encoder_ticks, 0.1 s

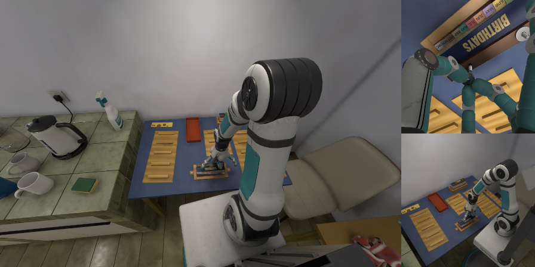R joints 6 15 141 0 23 4, 387 -33 92, 0 0 -100, 99 -16 0, 12, tips 0 -14 132, 96 -31 141, 8 11 132, -8 12 132, -96 -31 141. Torso joints 702. Base. Camera 16 168 844, 62 -16 -77, -24 -97 0
2113,2223,3654,2044,2315,2094,12,0,-14,132,96,-31,141,8,11,132,-8,12,132,-96,-31,141,702,0,0,2048

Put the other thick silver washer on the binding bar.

2115,2224,3653,2046,2315,2090,0,0,-12,130,96,-31,141,6,9,131,-7,9,131,-97,-31,141,702,0,0,2048
